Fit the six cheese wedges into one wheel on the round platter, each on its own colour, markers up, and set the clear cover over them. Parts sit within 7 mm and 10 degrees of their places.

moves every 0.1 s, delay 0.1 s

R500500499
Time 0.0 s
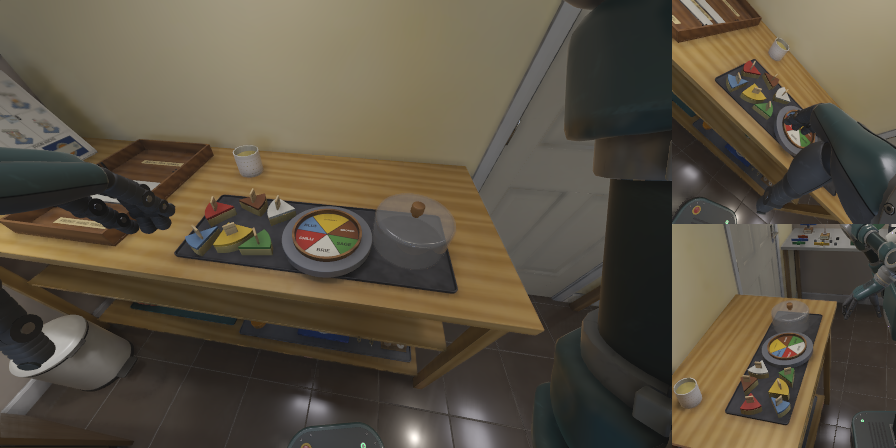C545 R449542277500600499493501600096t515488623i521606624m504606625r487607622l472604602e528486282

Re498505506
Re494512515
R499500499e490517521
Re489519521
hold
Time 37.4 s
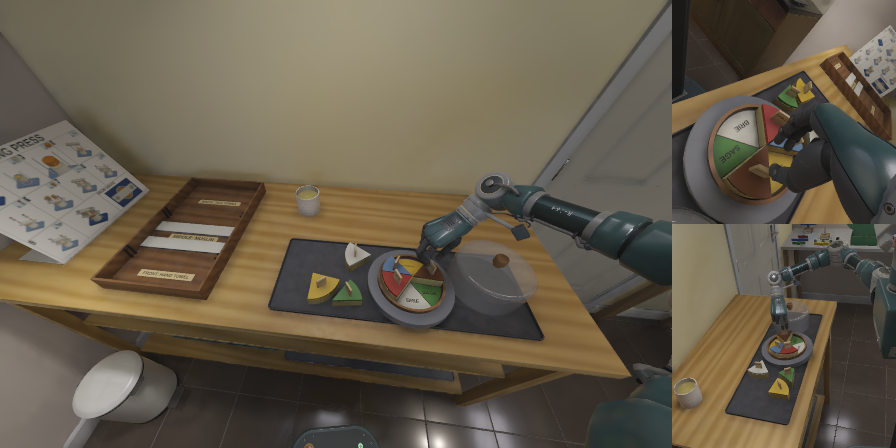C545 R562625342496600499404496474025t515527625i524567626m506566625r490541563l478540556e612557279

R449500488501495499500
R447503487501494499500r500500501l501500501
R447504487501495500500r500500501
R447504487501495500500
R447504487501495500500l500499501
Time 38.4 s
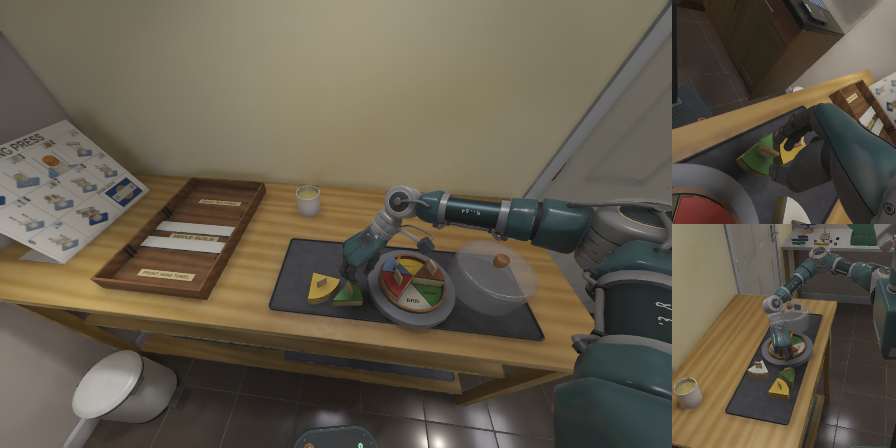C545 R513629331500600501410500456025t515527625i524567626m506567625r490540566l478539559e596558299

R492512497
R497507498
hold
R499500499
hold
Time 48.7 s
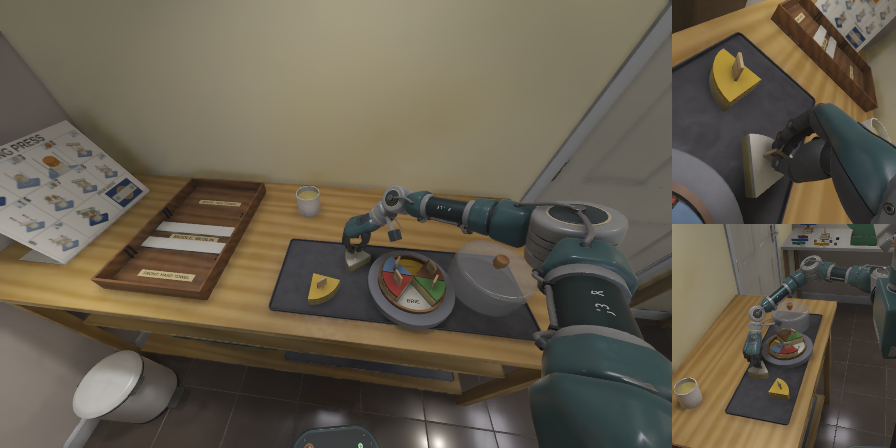C545 R514643365499600501400499508003t515538625i524556626m507555626r490540566l479540559e586565306

Rt500504499i499499499m499499499
Rt501512497i499499499m499497499r500500499l500500499
Rt502517495i499497498m500494498r500500497l500500497
Rt502516494i499494497m500493496
Rt501515495i498493497m499492496r500500497l501501498
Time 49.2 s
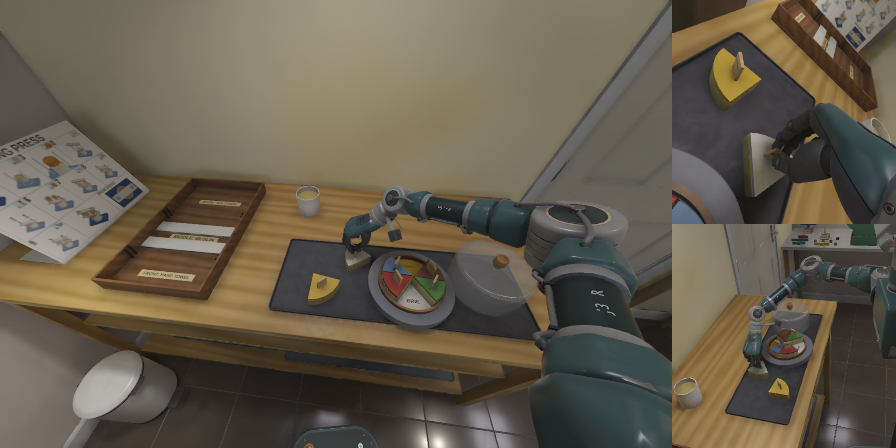C545 R514643365500600501400499508001t515539624i524556625m507555626r490540564l478540557e586565306

Rr500500497l501501498
Rt501514495l501501498
R499498499i499493498r500500497l500500498
R499493499
R499486499r500501497l500500498
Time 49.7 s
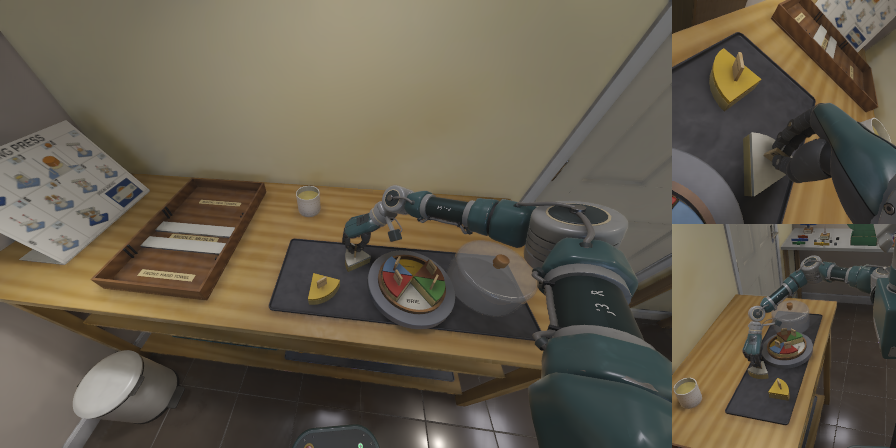C545 R514643365500600501400500508001t515539624i523556625m506555625r490540560l479541554e586565306

R500474498500499500500
R502464495500496500500
R506461491500491500500r500501499l500501498
R512465486499486500500
R518471480499479500500
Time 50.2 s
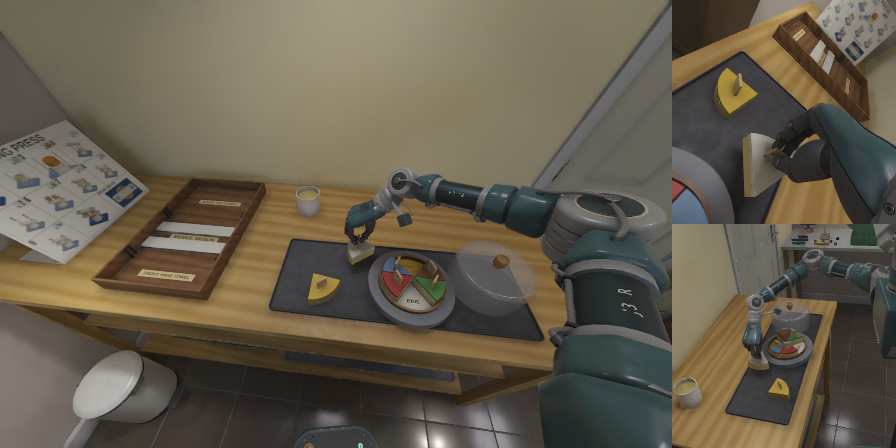C545 R517628363499600501400499499001t515539624i524556625m506555625r490541557l478541551e590559304

R522477476498474500500t500514494r500501499
R523480474498471500500
R523481474498471500500
R523481474499471500500
R524481473498471500500
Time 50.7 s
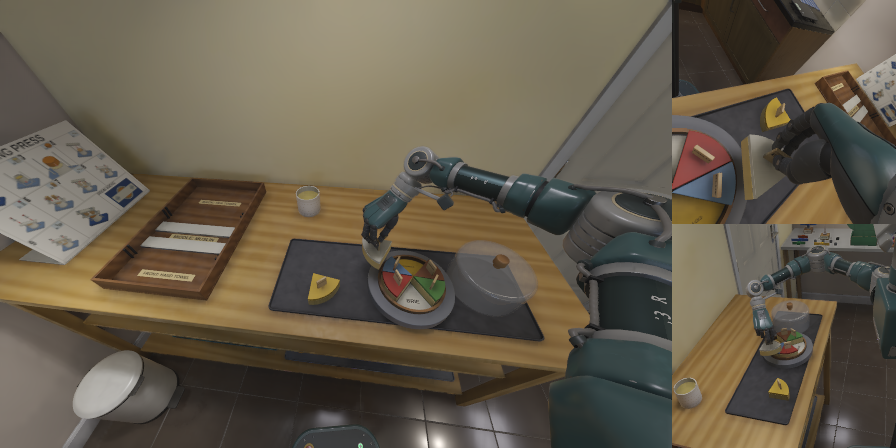C545 R528617350499600499411498454001t514539624i523555625m506555625r490542556l478542551e594556301

R524481473498471500500
R524481473498470500500
R524482474498470501500
R523482474498471501500
R523481474498471500500e506491493
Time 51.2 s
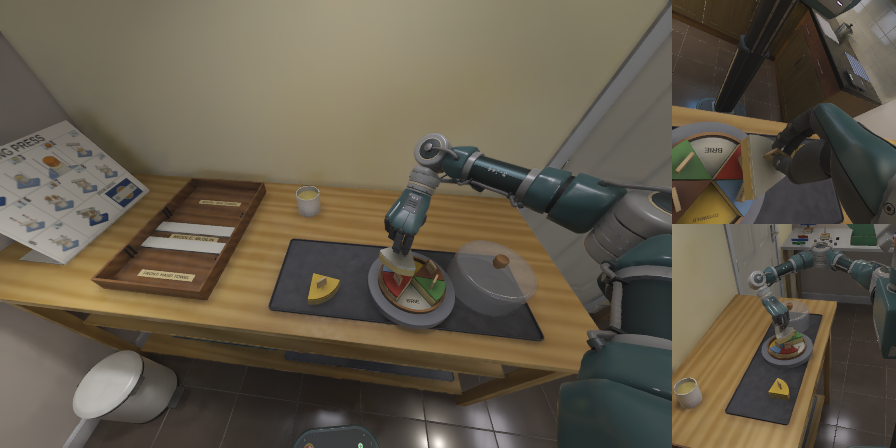C545 R541607337498600496447496415001t514539624i523555625m506555625r490542556l478542551e598553297

R523482474499471500500e506491493
R520489476499474501500e507495492
R517499479499478501500e506495493
R512517485498485500500e503497496
R506531491499491500500
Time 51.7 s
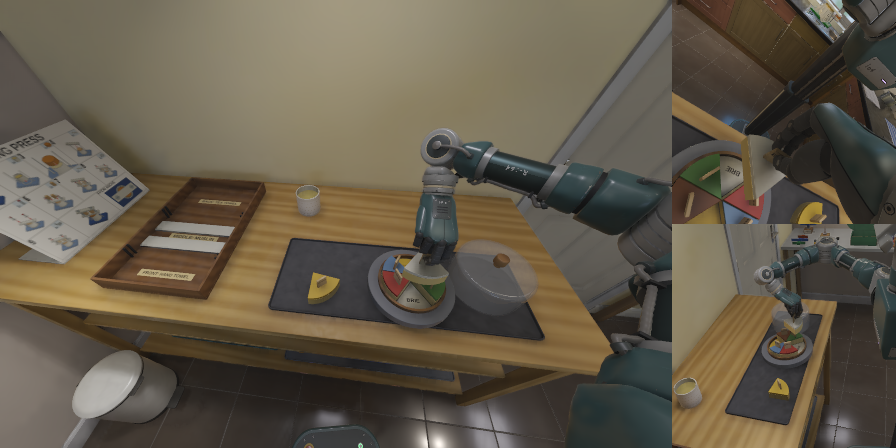C545 R552602326498600495490495401001t514539624i523555625m506555625r490542556l478542551e602549293

R502540496
R500540497
R499531498
R498519498500499500500
R498508498
